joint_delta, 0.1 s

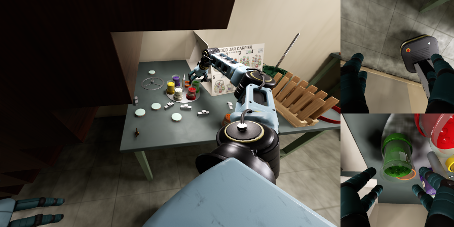R joints 60 82 -57 56 -96 64 92, 479 -717 89, 40 -21 -89, 48 88 1, 73, tips 18 -44 131, 19 45 131, -19 36 131, -19 -36 131. L joints 86 58 -78 129 -86 98 -39, 364 178 121, 0 0 -100, -34 -94 0, 112, tips 19 66 131, 19 -66 131, -19 -66 131, -19 66 131. Torso joints 592. Base. Head -47 46. Camera 108 -60 513, 47 -51 -72, -73 -68 0

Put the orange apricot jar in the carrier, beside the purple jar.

R500500500500500500500495t500502500i500496500m500505500r500495500 B500500500 E501500
